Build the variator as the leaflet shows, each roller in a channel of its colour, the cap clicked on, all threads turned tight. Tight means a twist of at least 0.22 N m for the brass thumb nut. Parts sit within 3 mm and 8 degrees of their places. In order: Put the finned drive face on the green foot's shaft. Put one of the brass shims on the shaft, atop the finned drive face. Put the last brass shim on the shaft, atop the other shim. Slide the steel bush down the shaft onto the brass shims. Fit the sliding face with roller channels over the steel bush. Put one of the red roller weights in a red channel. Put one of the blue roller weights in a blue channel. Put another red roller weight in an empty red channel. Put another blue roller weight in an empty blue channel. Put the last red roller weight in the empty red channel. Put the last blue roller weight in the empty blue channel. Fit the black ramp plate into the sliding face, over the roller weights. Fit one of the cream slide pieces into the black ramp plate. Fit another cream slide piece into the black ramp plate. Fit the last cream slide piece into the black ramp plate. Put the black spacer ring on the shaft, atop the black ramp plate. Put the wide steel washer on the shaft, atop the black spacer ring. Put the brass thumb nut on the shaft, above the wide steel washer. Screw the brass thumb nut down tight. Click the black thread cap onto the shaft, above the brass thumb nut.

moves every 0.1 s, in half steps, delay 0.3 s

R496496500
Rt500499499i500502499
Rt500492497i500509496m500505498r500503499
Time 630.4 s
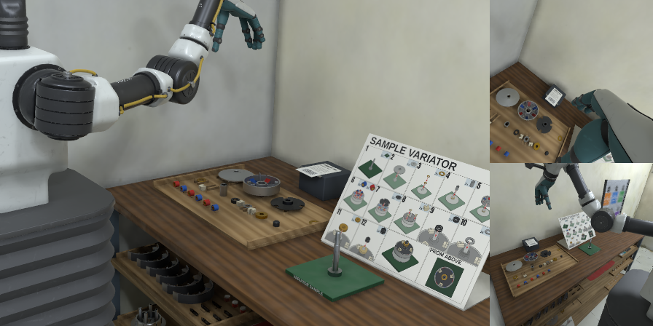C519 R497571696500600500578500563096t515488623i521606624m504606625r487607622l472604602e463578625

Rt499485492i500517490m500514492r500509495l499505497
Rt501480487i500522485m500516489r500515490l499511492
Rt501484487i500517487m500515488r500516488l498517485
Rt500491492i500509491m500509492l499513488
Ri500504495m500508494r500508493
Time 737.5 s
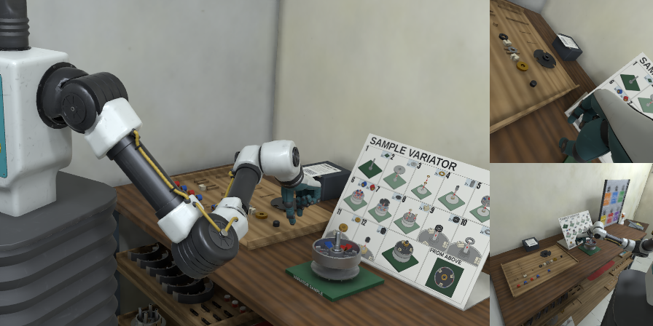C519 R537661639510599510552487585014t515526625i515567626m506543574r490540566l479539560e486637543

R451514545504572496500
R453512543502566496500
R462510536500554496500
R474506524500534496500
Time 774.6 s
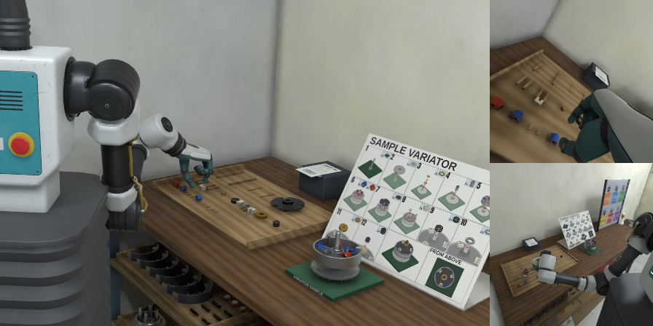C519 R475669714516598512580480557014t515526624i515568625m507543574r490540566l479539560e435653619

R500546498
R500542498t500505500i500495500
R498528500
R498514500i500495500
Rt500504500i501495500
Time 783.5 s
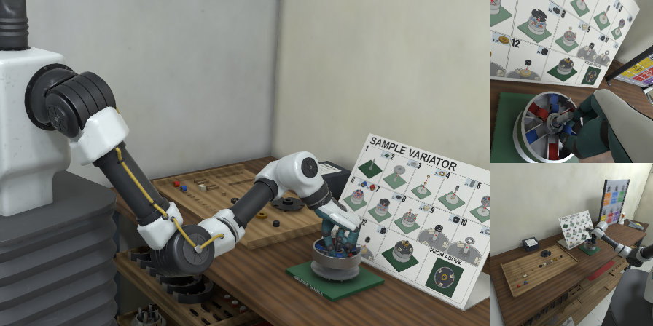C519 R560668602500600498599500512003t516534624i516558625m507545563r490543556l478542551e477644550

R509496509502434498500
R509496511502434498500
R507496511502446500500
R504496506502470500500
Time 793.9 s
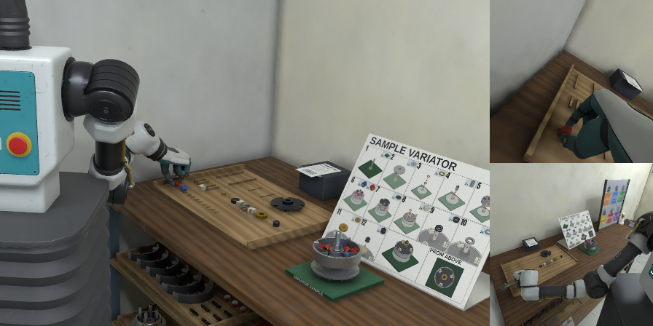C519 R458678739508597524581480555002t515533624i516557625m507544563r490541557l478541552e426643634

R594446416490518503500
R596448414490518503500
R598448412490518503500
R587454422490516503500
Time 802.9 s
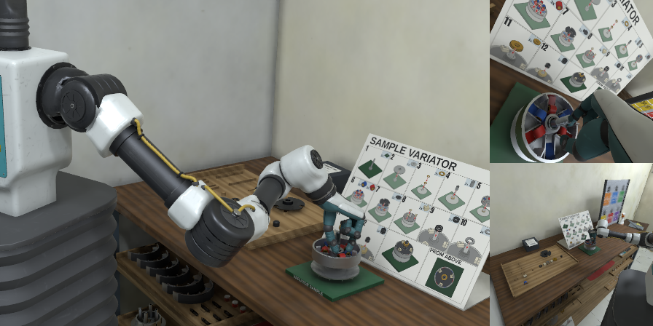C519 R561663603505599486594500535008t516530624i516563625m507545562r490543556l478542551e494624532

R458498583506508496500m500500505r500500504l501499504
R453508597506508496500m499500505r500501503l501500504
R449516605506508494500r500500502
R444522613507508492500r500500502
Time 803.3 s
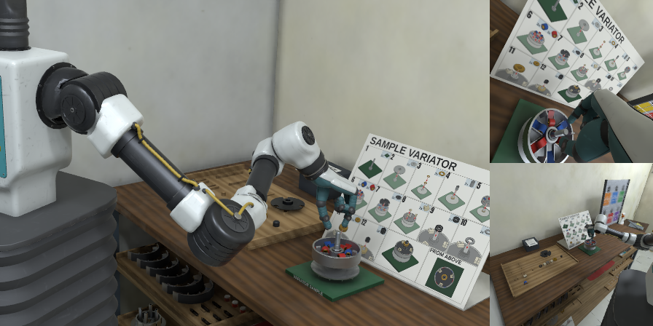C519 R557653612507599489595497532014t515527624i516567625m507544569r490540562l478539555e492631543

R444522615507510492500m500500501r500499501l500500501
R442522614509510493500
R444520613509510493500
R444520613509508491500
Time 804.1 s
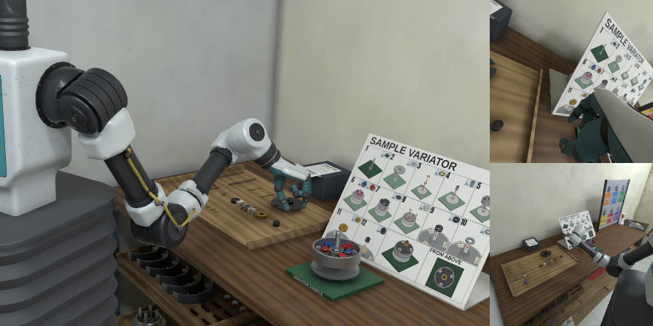C519 R536660655514599498597487519014t515526624i516568625m506543574r490540566l479539560e458649596

R466510562504504494500
R482504531
R491500509
hold
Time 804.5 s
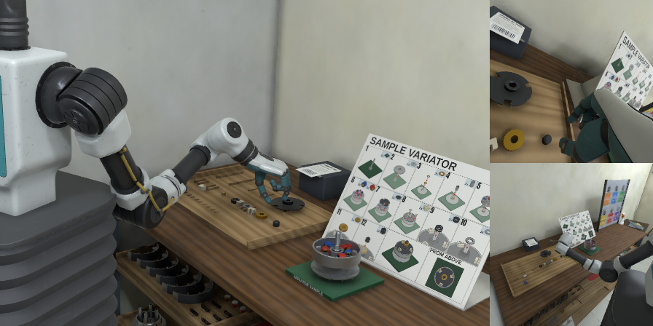C519 R526665676519598501597481513014t515526624i516568625m506543574r490540566l479539560e447644610

hold
hold
hold
B500500501
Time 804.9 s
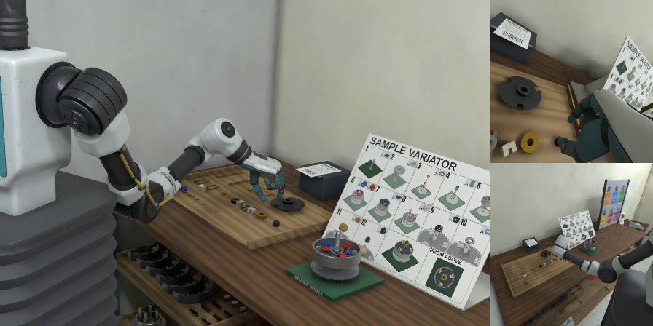C519 R524665680520598502597480512014t515526624i516568625m506543574r490540566l479539560e446643613

B500500509
B500500522
B500500537
B500500551
B500500561
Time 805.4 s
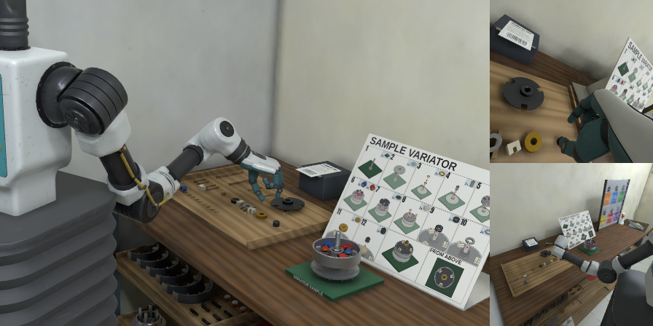C519 R522665684520598503597480515014t515526624i516568625m506543574r490540566l479539560e445643614

B500500568
B500500572
B500500573
B500500569
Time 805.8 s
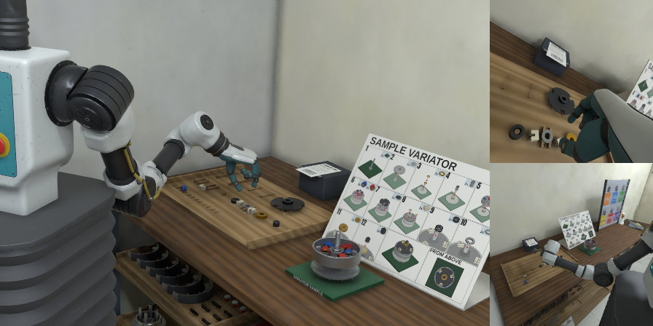C519 R506666702519598506594480529014t515526624i516568625m506543574r490540566l479539560e441643620

B500500562
B500500552
B500500540
B500500525
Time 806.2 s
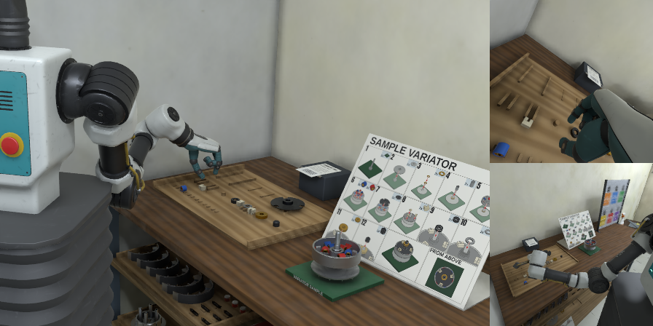C519 R479666723518598510586480548014t515526624i516568625m506543574r490540566l479539560e432643630

B500500510
hold
hold
hold
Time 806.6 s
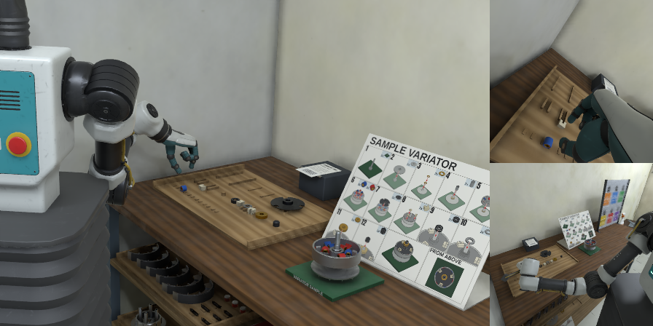C519 R464666731517598511580480556014t515526624i516568625m506543574r490540566l479539560e426643634

hold
R494512500
R492524499
R492522497
hold
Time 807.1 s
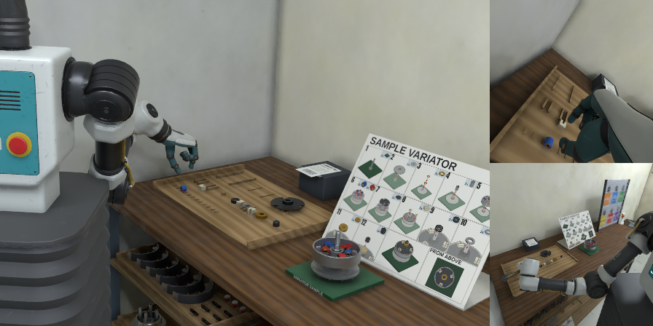C519 R464666731517598511580480556014t515526624i516568625m506543574r490540566l479539560e426643634

hold
hold
hold
hold
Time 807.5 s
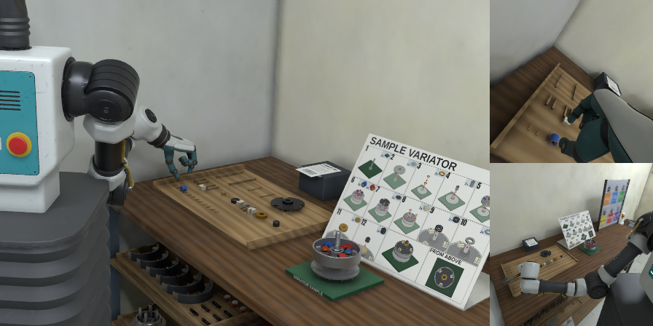C519 R463669731517598512580480556014t515526624i516568625m506543574r490540566l479539560e426644633

R498516500
R498534500500498500500
R500548498
R500542498t500504500i499495500
R498530498
R496514500t500504500i500495500
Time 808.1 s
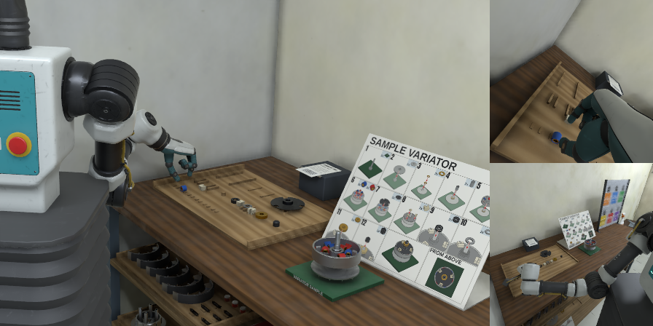C519 R463673731517598511580480556014t515526624i516568625m506543574r490540566l479539560e426644633

Rt500503500i501494500
Rt500503500i501494500
R498496498t500503500i501494500
Rt500504500
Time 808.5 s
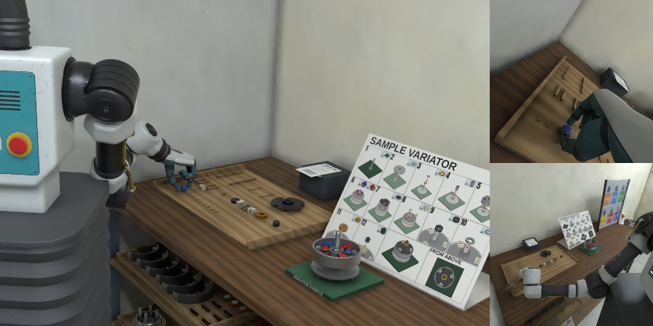C519 R463680731516598511580480557008t515530624i515563626m506543574r490540566l479539560e427645632

Rt500502499i500496498
Rt501506498i501492497m500500498r500501498l500500498
Rt501511496i502488495m500500497r500500497
Ri502490497m500500497r500500497l501500497
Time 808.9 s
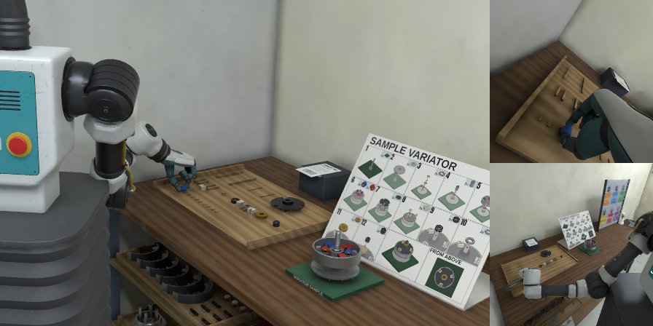C519 R463680731516598512580480557004t515532624i516559626m506544574r490540566l479539560e427645632

Rm500500497r500500497
Rm500500497r500500497l501501497
Ri501489496m500500497r500500497
hold
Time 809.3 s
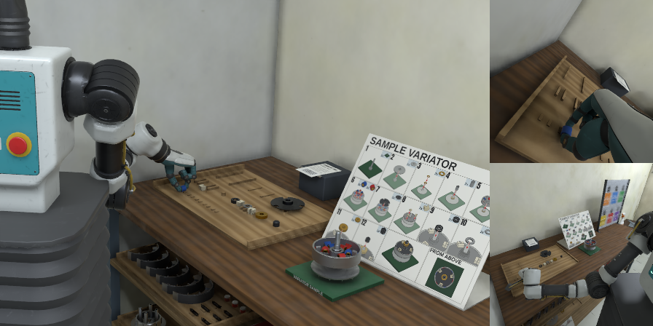C519 R463680731516598512580480557003t515533624i516557625m506544572r490540563l479539557e427645632

Rm500500497r500501497l500500498
hold
hold
Rm500500497r499501498l500501498
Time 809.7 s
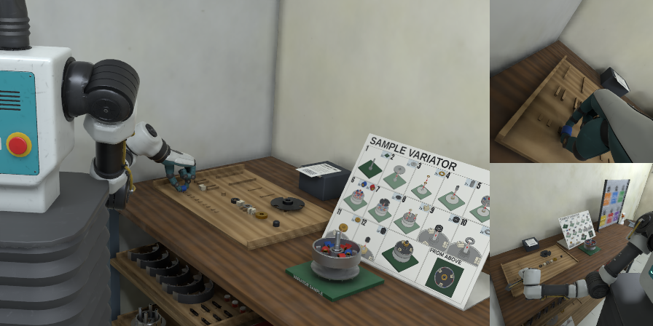C519 R463680731516598512580480557003t515533624i516557625m506544568r490540559l479540554e427645632

hold
hold
Rm500501498r500502499l500501499
hold
hold
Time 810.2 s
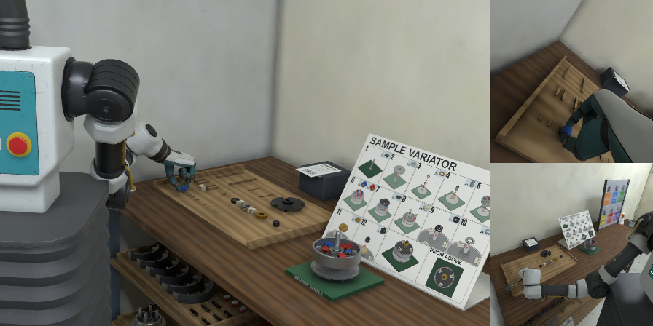C519 R463680731516598512580480557003t515533624i516557625m506544564r490542556l479541551e427645632

R500472496500502500500
R507448492500504502500
R525436482498510504500
R544442469496516506500
R550452465496520506500
R544460469498518504500
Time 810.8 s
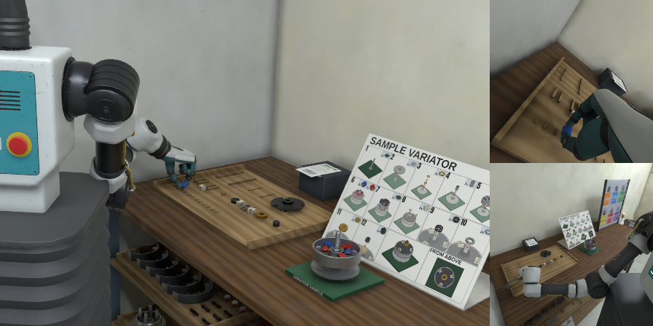C519 R464676731516598511581480556003t515533624i516557625m506545562r490543556l478542551e427645632

R523476481498510502500
hold
R498496498
hold
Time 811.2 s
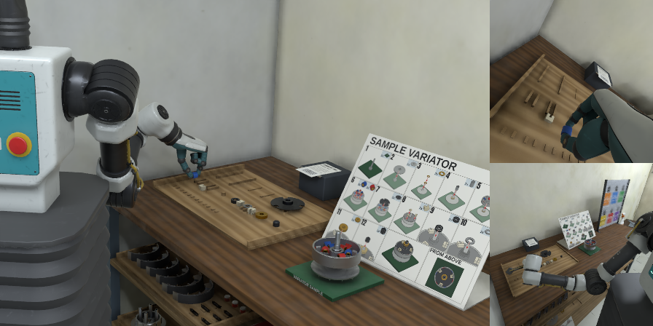C519 R473667725513599508587485546003t515533624i516557625m506545562r490543556l478542551e432644633

hold
hold
hold
R498496498 B501501495
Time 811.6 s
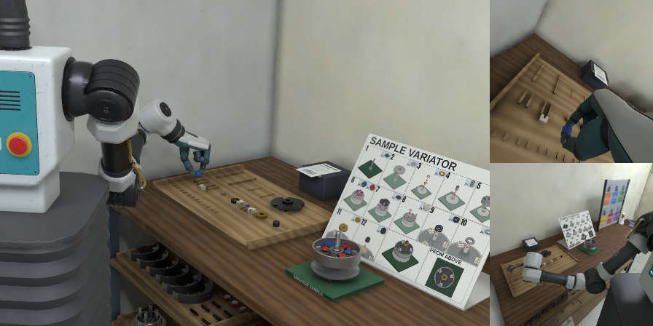C519 R474666724513599507588485545003t515533624i516557625m506545562r490543556l478542551e433644634

B504502486
B507504475
B509505465
B511506455
B513507446
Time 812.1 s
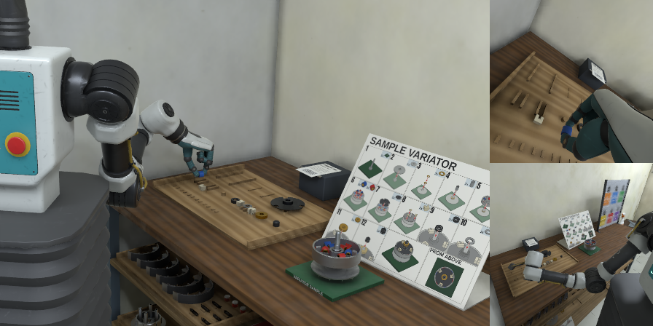C519 R477665723514599506589485543003t515533624i516557625m506545562r490543556l478542551e433644634

B516508438
B517509432
B518510427
B520510423
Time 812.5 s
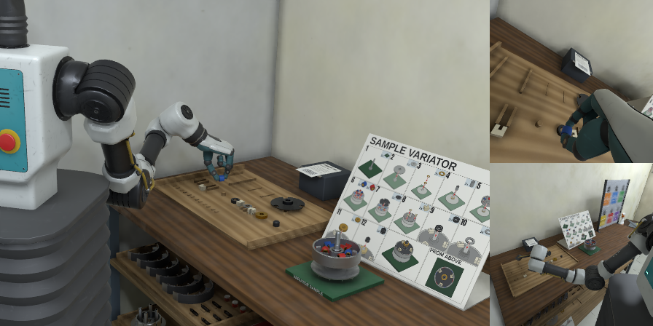C519 R494666714514599504594485530003t515533624i516557625m506545562r490543556l478542551e437644633

B521510420
B520511419
B520511420
B520510422
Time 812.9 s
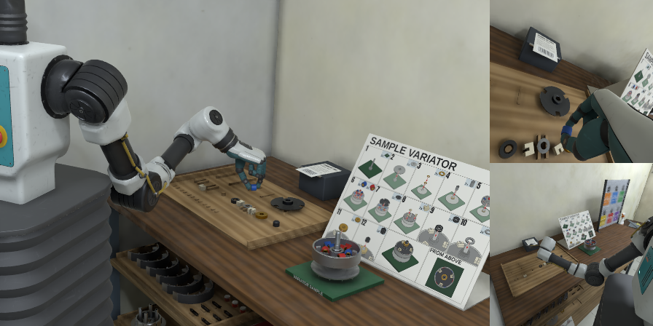C519 R517665697515599501599485508003t515533624i516557625m506545562r490543556l478542551e443644630

B519509425
B518509429
B517509435
B515508443
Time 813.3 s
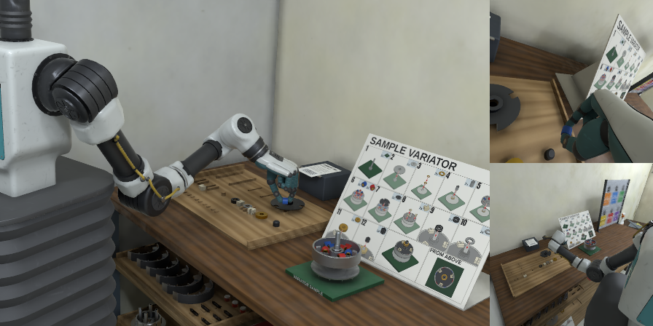C519 R538666671515599497597485482003t515533624i516557625m506545562r490543556l478542551e450644625

B512507452
B509505461
B507504471
B505502482
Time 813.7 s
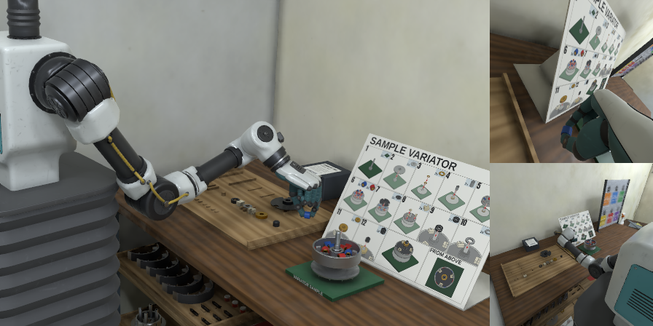C519 R547666653514599495593485467003t515533624i516557625m506545562r490543556l478542551e453644621

B502501492
hold
hold
hold
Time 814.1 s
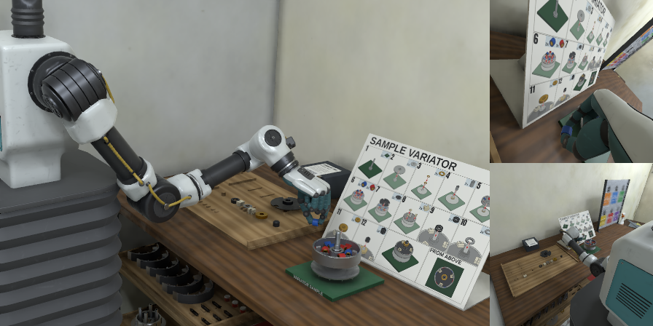C519 R551666643514599494590485460003t515533624i516557625m506545562r490543556l478542551e454644619

hold
hold
hold
hold
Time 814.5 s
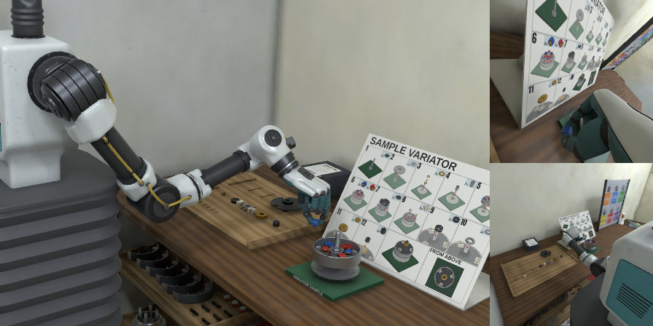C519 R551666643514599494590485460003t515533624i516557625m506545562r490543556l478542551e454644619

R497488482500506502500
R499476458502514504500
R503464430504522506500
R506456410505528508500
R505450398507534509500
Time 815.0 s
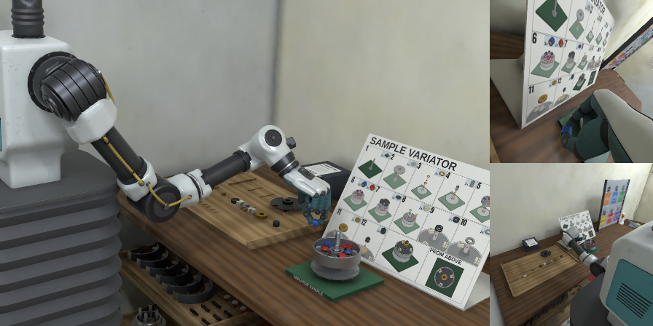C519 R551665641513599493589486458003t515533624i516557625m506545562r490543556l478542551e456644618

R505448394507536509500
R503450398505534508500
R502460406505530508500
R501492426506524506500
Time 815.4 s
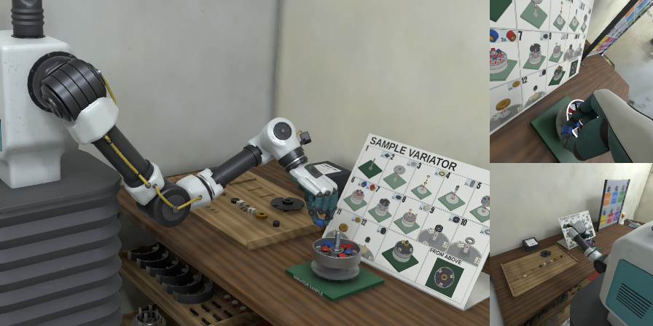C519 R552657624506600496580493440003t515533624i516557625m506545562r490543556l478542551e464643607

R501526448504518504500
R498550474
R499552492
R496536500
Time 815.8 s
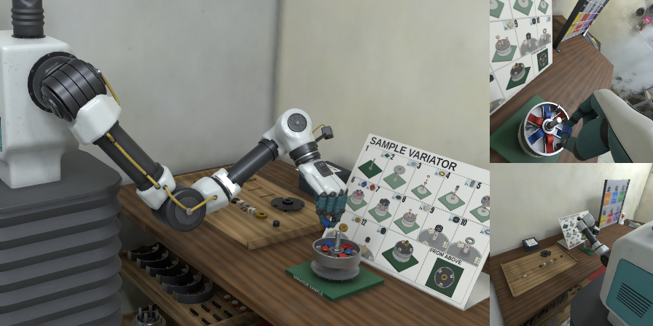C519 R553652608502600499568498427003t515533624i516557625m506545562r490543556l478542551e470642598

R496512502500500500500
hold
R498496500
hold
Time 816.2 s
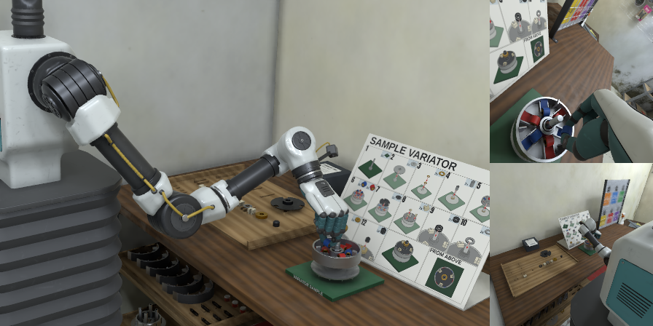C519 R553662604500600500565500424003t515533624i516557625m506545562r490543556l478542551e468644595

R500500500
R502506502500496500500
R502512502
R500514500
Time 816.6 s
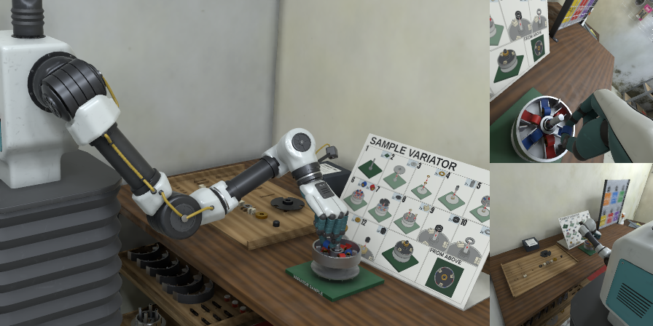C519 R553662604500600500565500424003t515533624i516557625m506545562r490543556l478542551e468644594

R498510500
R498508502
R498506502500498500500
R498504500500494500500
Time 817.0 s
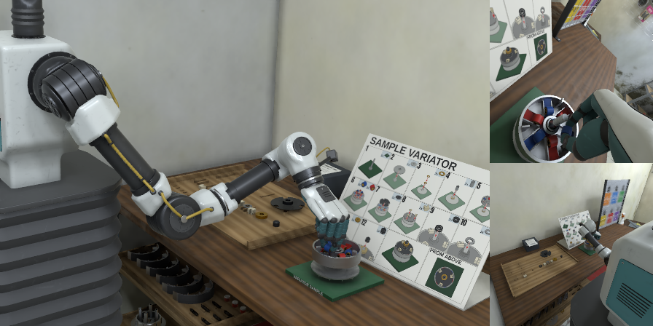C519 R554664605500600500567500425003t515533624i516557625m506545562r490543556l478542551e467644594

R500502498500486500500
R502502496500476500500
R502502494498468500500
R504504494498462500500
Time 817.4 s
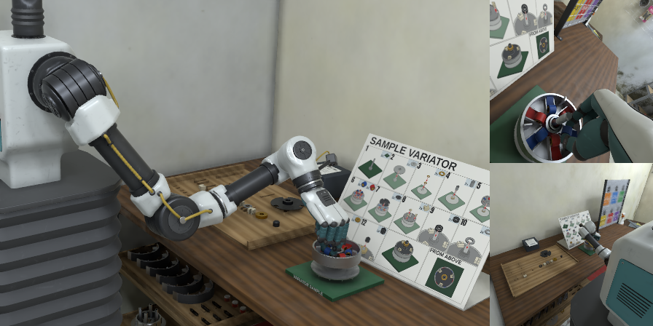C519 R554666605500600500569500427003t515533624i516557625m506545562r490543556l478542551e467645593

R504504496498466502500
R502502498498476502500
hold
hold
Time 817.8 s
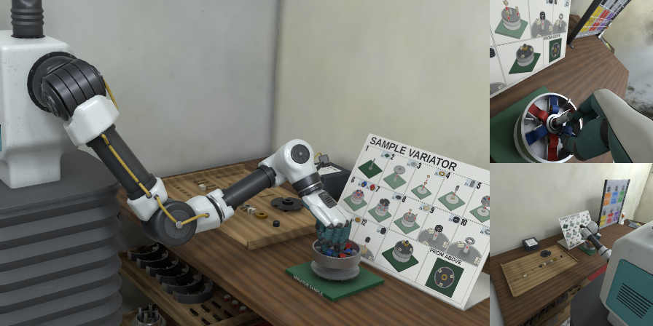C519 R555667604500600499581500441003t515533624i516557625m506545562r490543556l478542551e465646589

hold
Rt501506499i501495499
Rt500499500i500499500
Rt500498500i500502500
